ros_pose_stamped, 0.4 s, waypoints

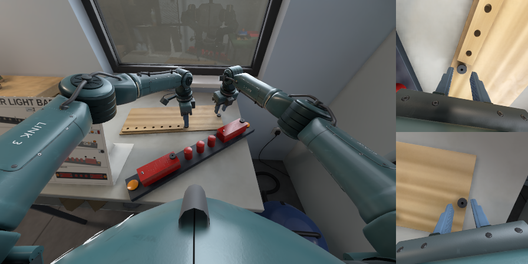R 678 -130 54, 22 10 -97, 44 -90 0, 36. L 598 48 51, 0 0 -100, 98 19 0, 35. Base. Head -1 46. Camera 110 -2 474, 70 -1 -72, -2 -100 0
right_pose: {position: {x: 0.6782, y: -0.1300, z: 0.0540}, orientation: {x: -0.967, y: -0.222, z: -0.121, w: 0.026}}
right_gripper: {position: 0.0362}
left_pose: {position: {x: 0.5980, y: 0.0475, z: 0.0509}, orientation: {x: -0.638, y: -0.770, z: -0.001, w: 0.003}}
left_gripper: {position: 0.0352}
base: {forward: 0.0000, left: 0.0000, turn_left: 0.000}
head: {pan: -0.020, tilt: 0.800}

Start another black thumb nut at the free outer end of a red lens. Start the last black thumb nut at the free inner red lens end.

right_pose: {position: {x: 0.6782, y: -0.1297, z: 0.0260}, orientation: {x: -0.967, y: -0.221, z: -0.121, w: 0.026}}
left_pose: {position: {x: 0.5972, y: 0.0474, z: 0.0226}, orientation: {x: -0.640, y: -0.769, z: -0.004, w: -0.001}}
base: {forward: 0.0000, left: -0.0001, turn_left: 0.000}
